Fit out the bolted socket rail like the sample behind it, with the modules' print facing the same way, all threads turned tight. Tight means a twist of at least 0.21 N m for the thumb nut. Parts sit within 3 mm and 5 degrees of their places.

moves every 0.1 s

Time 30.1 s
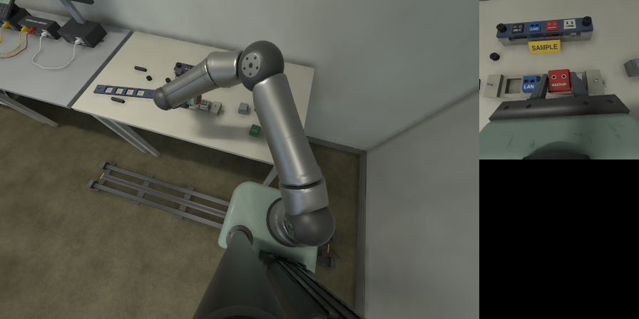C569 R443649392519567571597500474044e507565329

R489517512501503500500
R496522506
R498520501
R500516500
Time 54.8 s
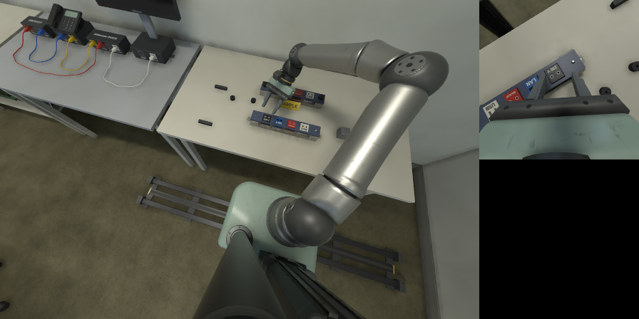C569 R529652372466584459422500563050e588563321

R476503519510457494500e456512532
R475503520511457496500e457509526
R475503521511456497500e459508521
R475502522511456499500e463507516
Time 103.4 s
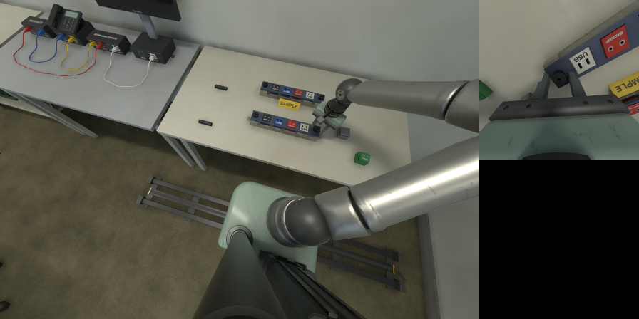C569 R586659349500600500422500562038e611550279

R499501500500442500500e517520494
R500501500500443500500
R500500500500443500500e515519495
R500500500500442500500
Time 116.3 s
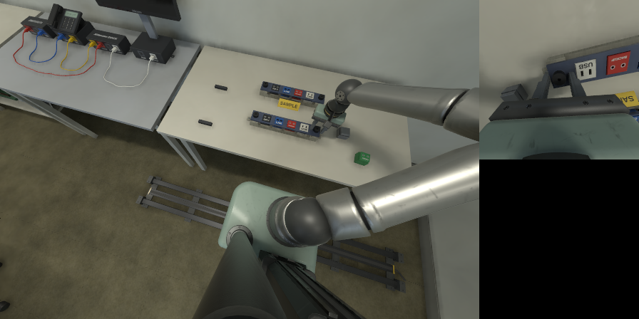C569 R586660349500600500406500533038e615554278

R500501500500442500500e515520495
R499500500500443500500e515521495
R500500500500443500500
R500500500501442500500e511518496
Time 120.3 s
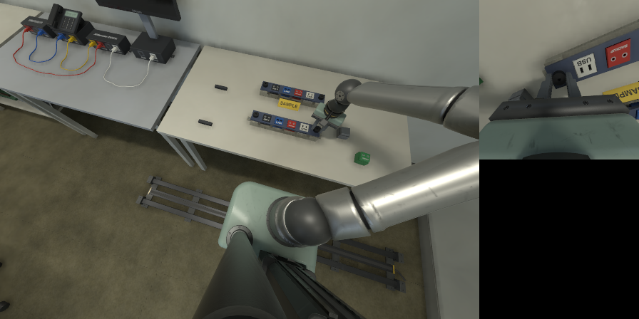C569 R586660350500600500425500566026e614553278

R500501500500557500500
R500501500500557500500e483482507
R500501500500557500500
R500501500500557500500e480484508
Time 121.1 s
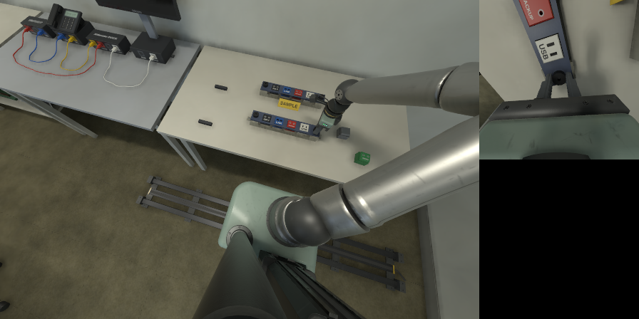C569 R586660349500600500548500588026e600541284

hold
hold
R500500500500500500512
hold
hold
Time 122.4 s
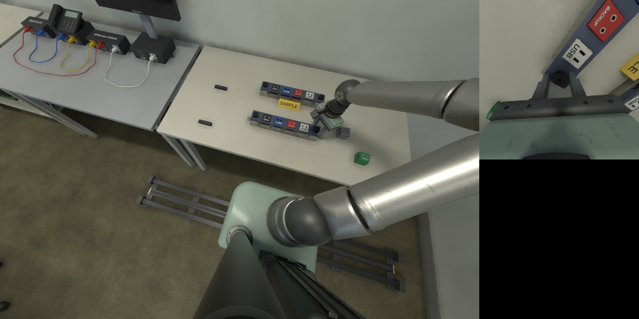C569 R586660349500600500448500585038e609548280

R500500500500443500500
R500501500500444500500e517520494
R500500500500443500500
R500500500500443500500e515519495
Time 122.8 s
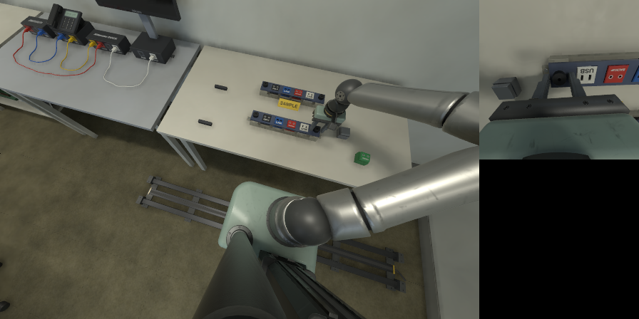C569 R586660349500600500401500514038e617557277

R500500500500444500500
R500501500500444500500e512519496
R500500500500443499500
R500500500500443500500e511518496
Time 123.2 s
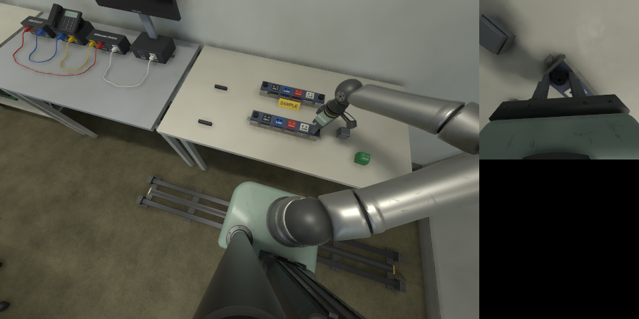C569 R586660349500600500426500433038e622564275

R499500500500443500500
R500501500501444500500e509517497
R500500500500444500500
R501500500500443500500e507516498
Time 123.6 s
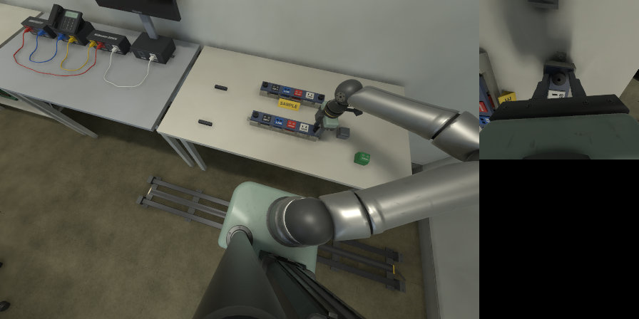C569 R586661349500600500504500400038e626572274

R500500500500443500500
R500500500500443500500e506515498
R500500500500443500500
R500501500501454500500e504511498
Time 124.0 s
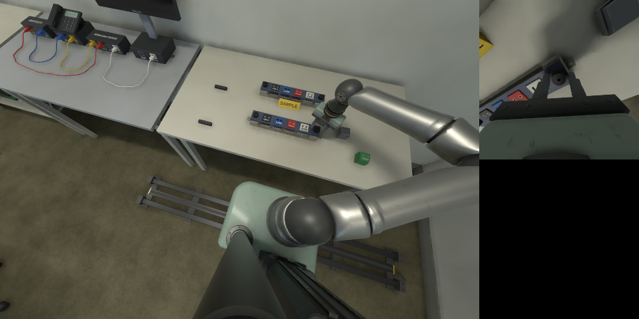C569 R586660349500600500578500438038e629578273

R500500500501473500500
R500500500500488500462
hold
hold
hold
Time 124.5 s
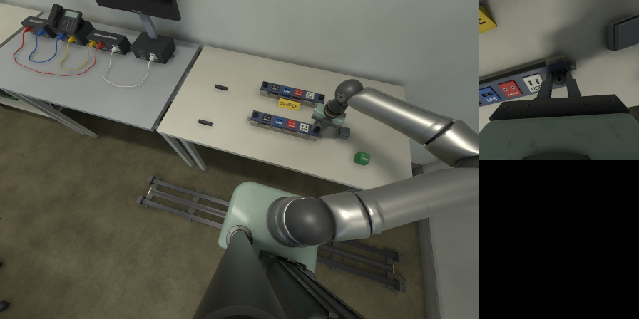C569 R586660349500600500588500452026e629580273

R500500500500506500500
R500500500500515500500e499498501
R500500500500527500500
R500500500500541500500e497492501
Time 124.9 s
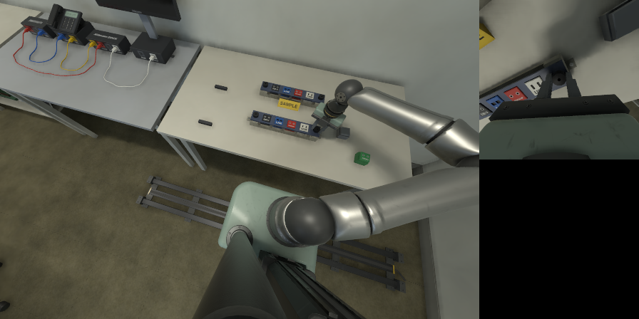C569 R586660349500600500574500433026e629579273

R500500500500549500500
R500500500500551500500e495488502
R500500500500551500500
R500500500500551500500e494488503
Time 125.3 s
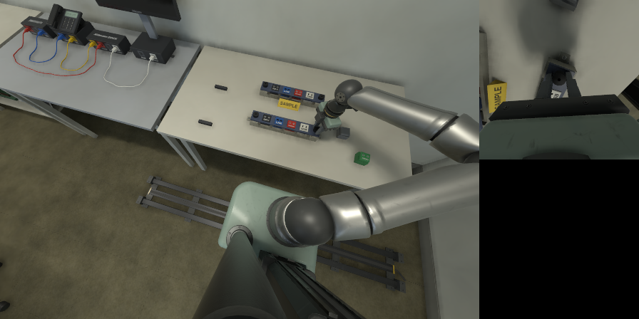C569 R586660349500600500516500401026e626573274

R500500500500551500500
R500500500500552501500e493486502
R500500500500552501500
R500500500500551500500e492486503
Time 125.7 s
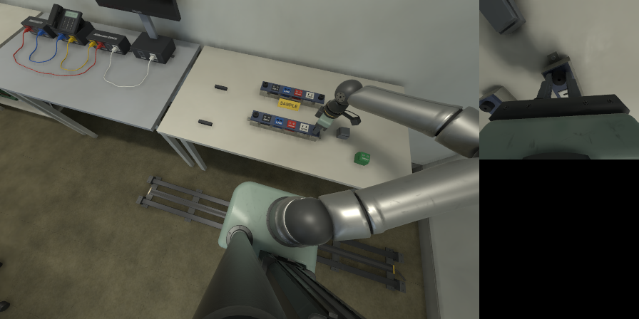C569 R586661349500600500433500426026e623567275

R500500500499551500500
R500500500500551500500e491486504
R500500500500552500500
R500500500500552501500e488484505
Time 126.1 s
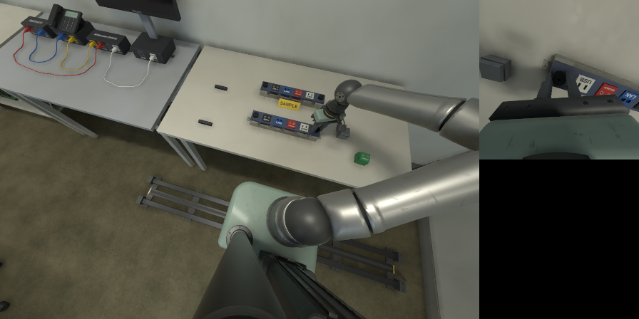C569 R586661349500600500400500496026e619560276

R500500500500551501500
R500500500500551500500e488485505
R500500500500551500500
R500500500500551500500e486484506
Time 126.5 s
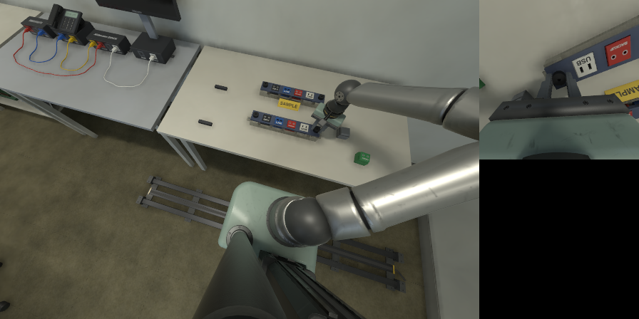C569 R586661349500600500427500568026e613553279

R500500500500549500500
R500500500500545501500
R500500500500538501500e489490504
R500500500500530500500
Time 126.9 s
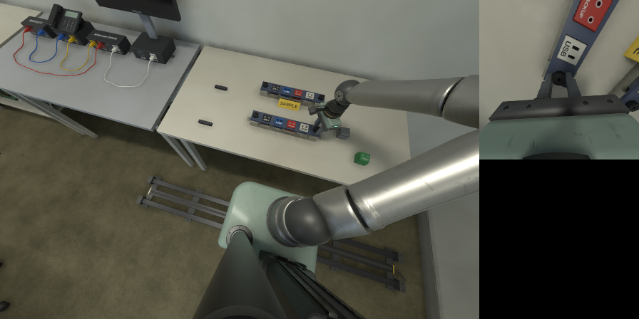C569 R586661349500600500486500599026e607546281

R500500500500523500500
R500500500500517500500
R500500500500510500500e498499501
hold
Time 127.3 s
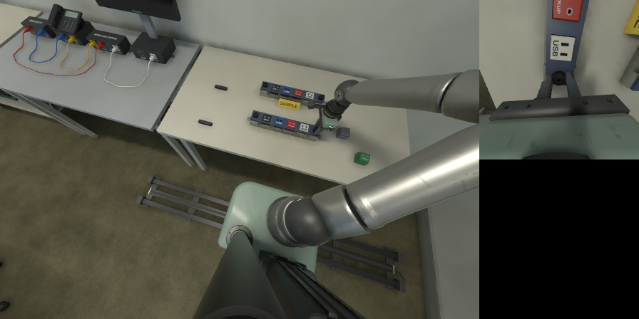C569 R586661349500600500512500599026e604544282

R501500500500502500500
hold
hold
R500500500500509500500
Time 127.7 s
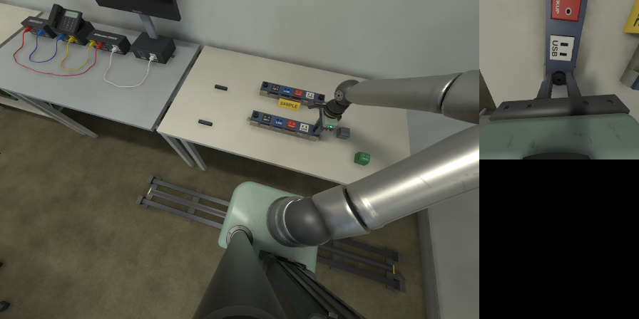C569 R586661349500600500514500599026e605544282

R500500500500518500500
R500500500500530500500e489492504
R500500500500539500500
R500500500500531500500
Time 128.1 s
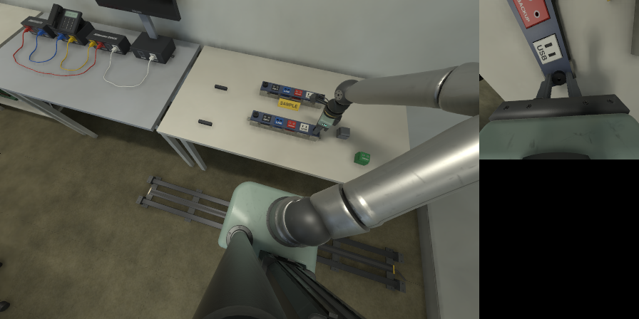C569 R586661349500600500557500582027e600541284

R500500500500518500500e495496502
R500500500500508500500
hold
hold
R500500500500501500518
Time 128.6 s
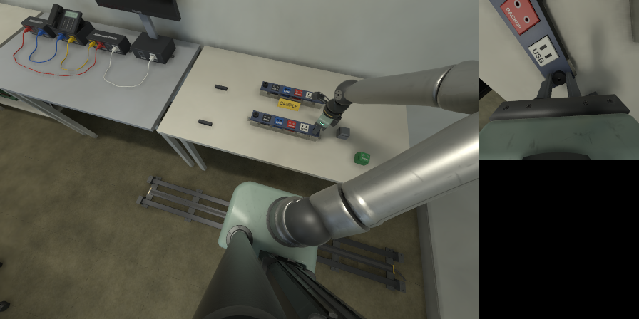C569 R586661349500600500565500576026e598540285

hold
hold
hold
R500499500
R499494500
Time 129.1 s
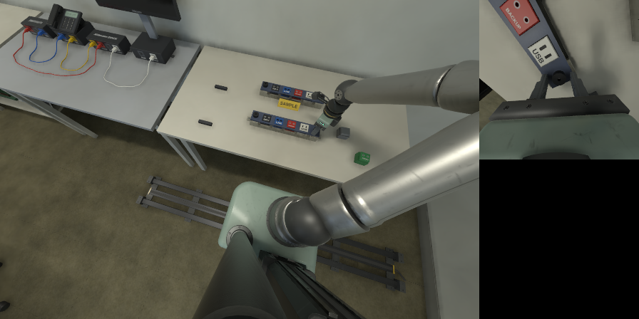C569 R586661349500600500565500576044e598540285

R498488501500499500500
R490484503500494500500
R479483506500489500500
R466488511500483500500e493499508
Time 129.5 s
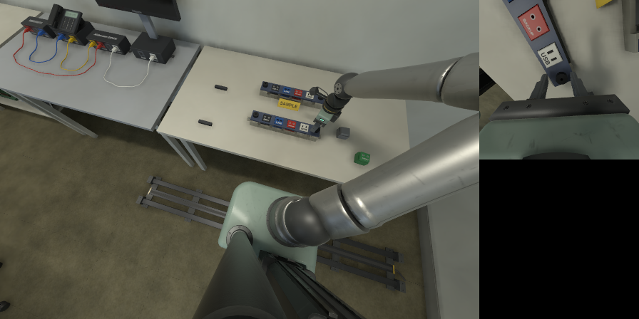C569 R581654351500600500558500581044e595537283

R456495514500478500500e495504517
R451499515500475500500e493507523
R449500515500474500500e492508526
R449500516500474500500e491510528
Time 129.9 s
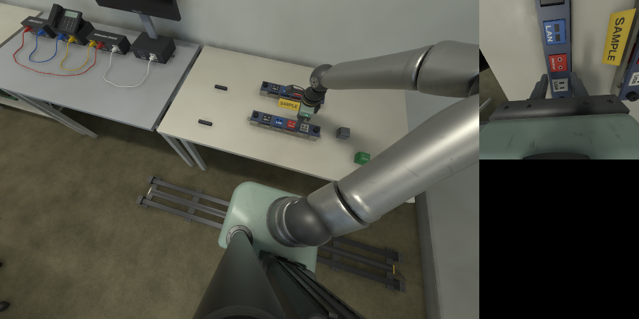C569 R560653357500600500525500597044e592539293

R449500516500474500500e490512529
R450500515500475500500e488513529
R449500515500475500500e486514530
R450500515500475501500e484515530
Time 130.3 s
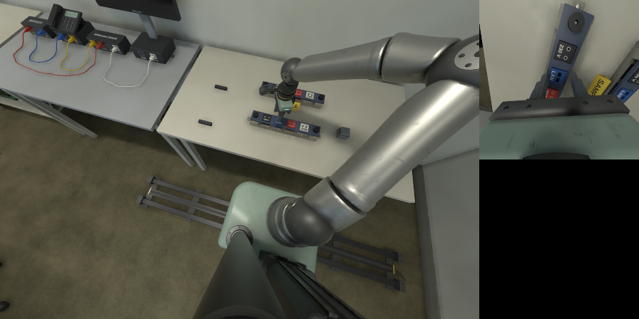C569 R537653364501600500485500599044e586545306

R452500515500476501500e483515529
R459500512500479500500e484514525
R469501509500484500500e486512519
R481506506501490500500e491510513
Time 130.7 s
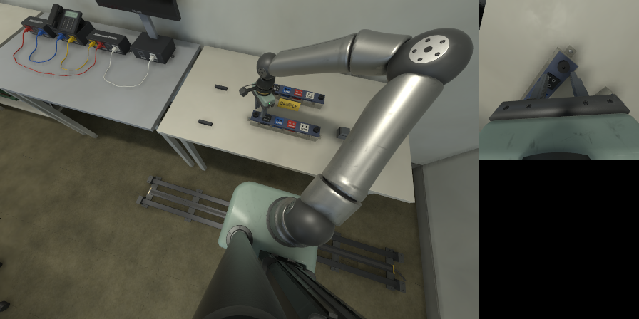C569 R519653370500600500454500589044e579551317

R490511503501495500500
R497515501
R499516500
R500512500
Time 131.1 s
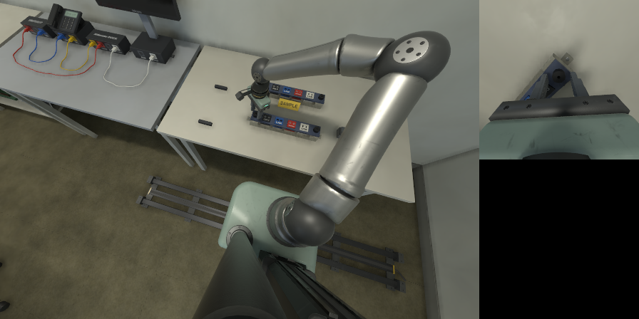C569 R516659370500600500451500587044e577554321

R500506500500500500460
R500502500500500500460
R500501500500500501472
hold
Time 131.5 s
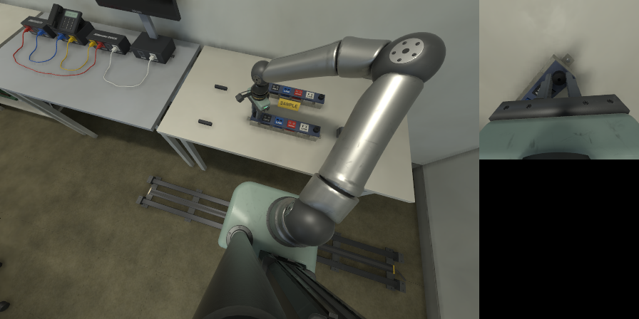C569 R517660370500600500450500587027e577555322

R500501501500500500500
hold
hold
R500501501500508500500
R500501501500516500500e496496500
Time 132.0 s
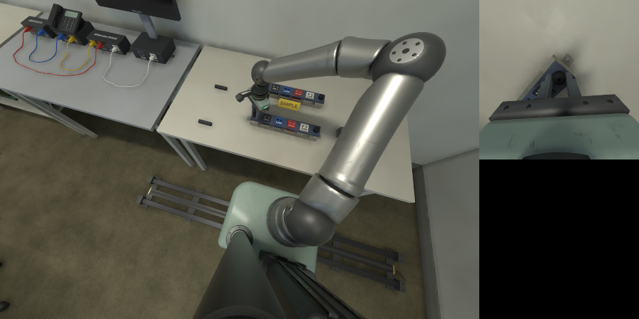C569 R517660370500600500454500589027e577555322

R500501501500523500500
R500501501500529500500e492492498
R500500500500531500500
R500500500500529500500e491492497
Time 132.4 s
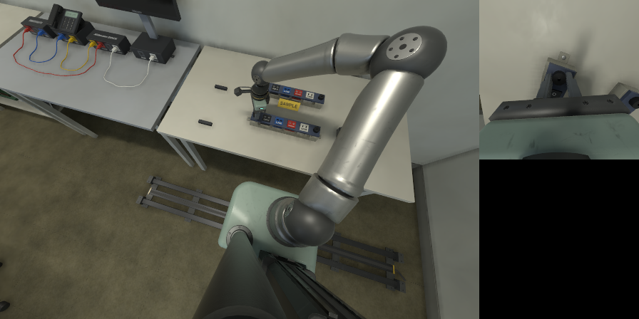C569 R517661370500600500492500600027e573552321

R499500500501522500500
R500500501500515500500
R500500500500508500500
hold
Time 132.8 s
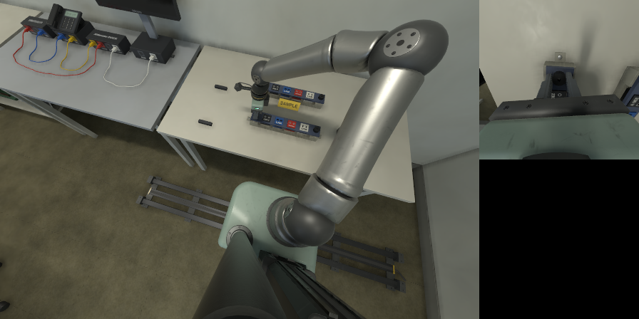C569 R516660370500600500515500599026e571550320

hold
R500500500500502500518
hold
hold
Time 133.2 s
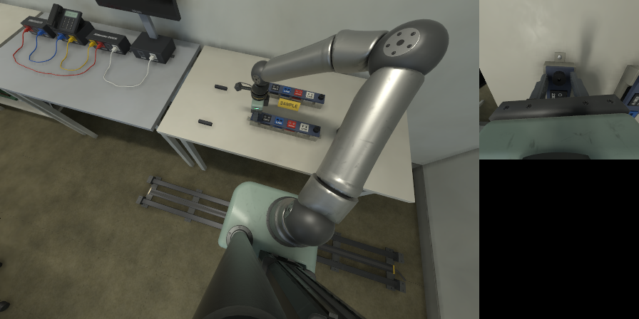C569 R517660370500600500516500599044e571550320

hold
R500499500
R500494500
R500488499
R501479495e505489489
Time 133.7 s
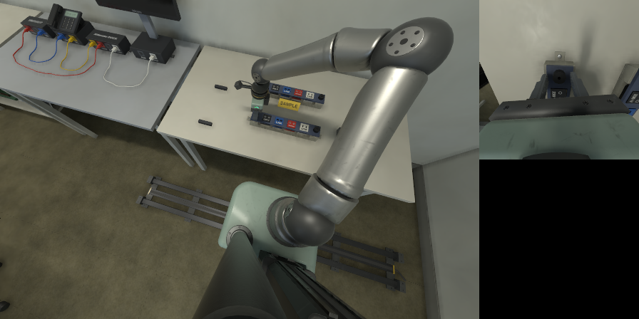C569 R516658370500600500517500599044e571548319

R502472489e506484483
R504470481e505478475
R504470476500500500540e504476471
R505471473500500500540e504476468
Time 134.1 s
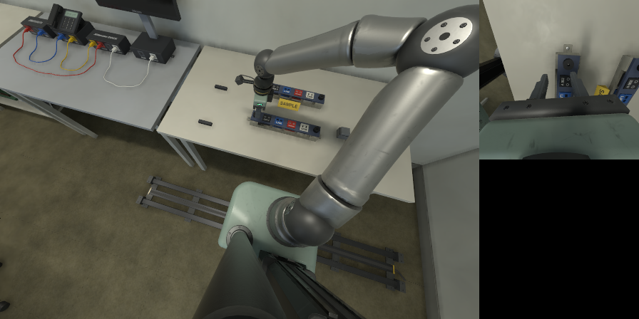C569 R518645363500600500516500599056e573539308

R505473472500500500534e502477467
R503477476
R503483482499500500500
R502490489
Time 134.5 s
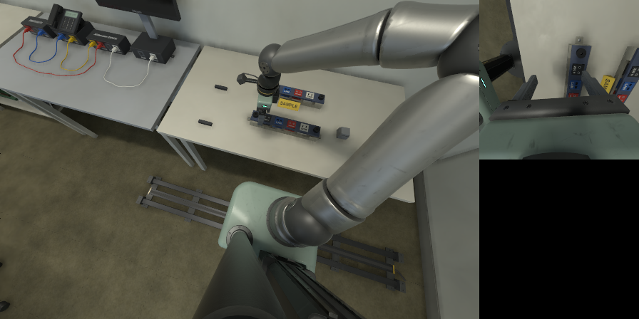C569 R520634352500600501516499599090e573530295

R501495495
R500498499
hold
R500500500
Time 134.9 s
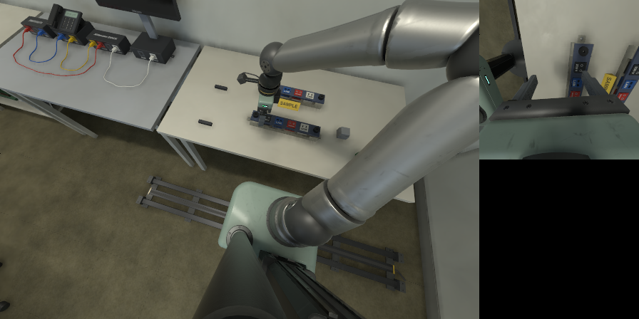C569 R520633351500600500516500599090e573529294

hold
hold
hold
hold
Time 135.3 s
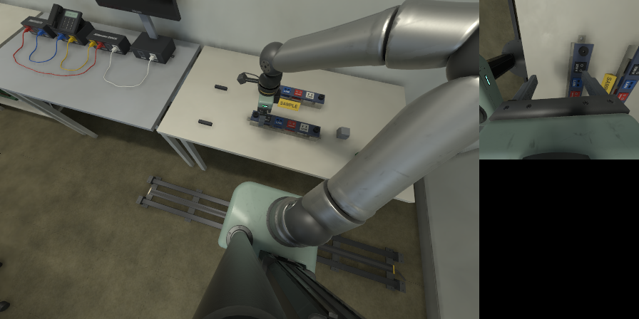C569 R520633351500600500516500599090e573529294

hold
hold
hold
hold
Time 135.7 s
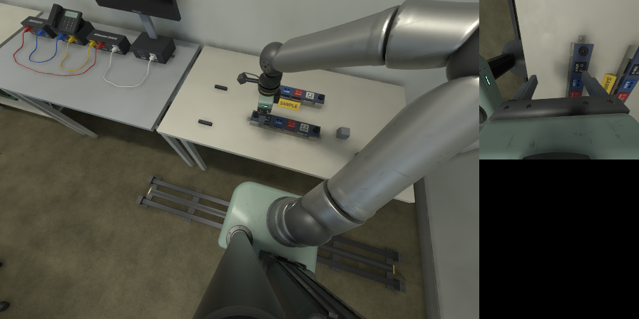C569 R520633351500600500516500599090e573529294

done
